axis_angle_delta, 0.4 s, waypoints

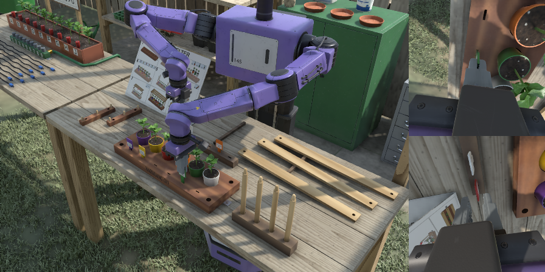R 334 -204 122, 0 0 -100, 98 -18 0, 22. L 596 -12 99, 0 0 -100, -99 17 0, 2. Base. Camera 1463 633 1008, -68 -44 -58, -54 84 -1

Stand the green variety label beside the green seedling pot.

right position: 0.0 0.0 0.0; rotation: -0.92 -0.24 -0.30 0.3
left position: 0.0 0.0 -1.3; rotation: 0.18 -0.51 0.84 0.3; gripper: 0.0
base: 0.0 0.0 0.0
